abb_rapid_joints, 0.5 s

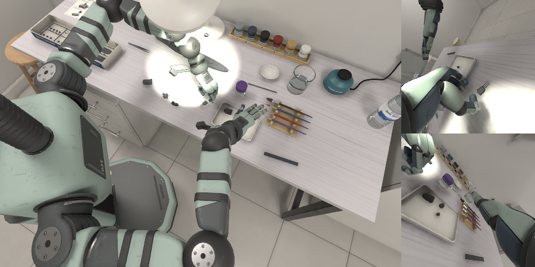R joints 106 27 78 104 45 28 -51, 571 -2 831, 28 9 -96, 82 49 29, 24, tips 46 87 63, 23 118 85, 3 129 85, -15 122 82. L joints 105 56 74 103 45 -17 -100, 502 175 776, 2 -4 -100, -42 90 -4, 16, tips 14 -20 90, 14 -59 92, 5 -37 63, -8 -34 55. Torso joints 553. Camera 338 -286 1502, 12 40 -91, 96 -29 0
T_ROB_R: MoveAbsJ [106.0,26.9,77.5,104.1,45.0,28.4,-50.5], vmax, fine, tool0;
T_ROB_R: g_MoveTo 23.7;
T_ROB_R: Set_thumb [46.3,86.8,63.0];
T_ROB_R: Set_index [22.6,117.5,85.2];
T_ROB_R: Set_middle [3.1,128.7,85.3];
T_ROB_R: Set_ring [-14.7,121.8,81.7];
T_ROB_L: MoveAbsJ [104.5,55.7,73.7,103.1,44.9,-16.7,-99.9], vmax, fine, tool0;
T_ROB_L: g_MoveTo 15.7;
T_ROB_L: Set_thumb [13.6,-19.6,90.4];
T_ROB_L: Set_index [14.1,-59.3,91.5];
T_ROB_L: Set_middle [5.2,-36.5,62.5];
T_ROB_L: Set_ring [-8.3,-34.0,55.1];
Set_torso [552.9];

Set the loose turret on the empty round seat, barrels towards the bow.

T_ROB_R: g_MoveTo 23.9;
T_ROB_R: Set_thumb [46.5,87.4,62.5];
T_ROB_R: Set_index [22.4,120.3,81.4];
T_ROB_R: Set_middle [3.2,128.4,86.2];
T_ROB_R: Set_ring [-14.6,121.4,82.0];
T_ROB_L: MoveAbsJ [101.7,56.0,71.9,104.6,41.7,-14.0,-101.7], vmax, fine, tool0;
T_ROB_L: g_MoveTo 15.9;
T_ROB_L: Set_thumb [13.7,-19.5,91.1];
T_ROB_L: Set_index [13.8,-59.1,91.6];
T_ROB_L: Set_middle [5.2,-36.6,61.8];
T_ROB_L: Set_ring [-8.3,-34.2,55.7];
